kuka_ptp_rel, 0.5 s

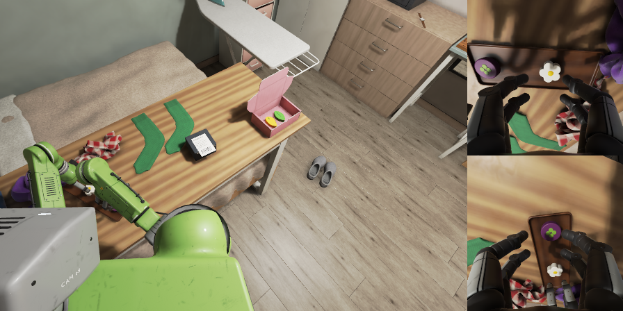R joints -36 -1 55 58 129 136 36, 465 80 101, 7 5 -100, -62 78 0, 53, tips 18 -34 146, 18 34 146, -18 34 146, -18 -34 146. L joints 3 3 57 48 137 132 -4, 571 207 97, 6 -8 -100, 69 72 -1, 53, tips 19 34 147, 18 -34 147, -18 -35 146, -18 34 146. Torso joints 725. Base. Camera -27 -212 1057, 49 -20 -85, -30 -95 5

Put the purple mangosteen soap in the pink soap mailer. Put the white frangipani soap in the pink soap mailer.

R: PTP_REL {A1 -1.43, A2 3.29, A3 -4.59, A4 -1.02, A5 3.36, A6 -4.47, A7 3.45}
R: GRIP(53.0)
L: PTP_REL {A1 0.93, A2 2.85, A3 -3.58, A4 -1.36, A5 2.64, A6 -3.08, A7 0.93}
L: GRIP(53.1)
